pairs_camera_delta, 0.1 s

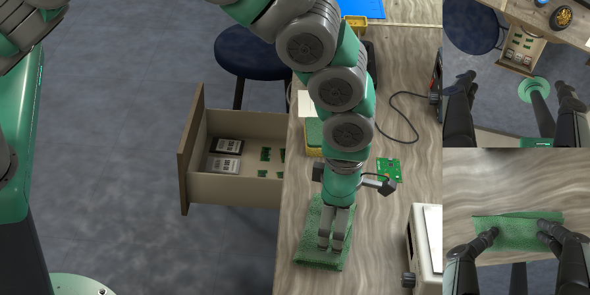R 193 132 1064, 4 74 67, -30 64 -70, 63, tips 0 -38 145, 12 42 146, -12 42 146. L 50 -459 1501, 2 78 62, 19 61 -77, 126, tips 0 75 145, 12 -74 147, -12 -74 147. Camera 1553, -2 -78 -62

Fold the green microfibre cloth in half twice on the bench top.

R: position x=+1 y=-2 z=+2 rotation rx=+0.2 ry=+0.1 rz=+0.0 grip=+10 thumb thumb_x=+0 thumb_y=-5 thumb_z=+0 index index_x=+0 index_y=+6 index_z=+0 middle middle_x=+0 middle_y=+6 middle_z=+0 | L: position x=+0 y=+0 z=+0
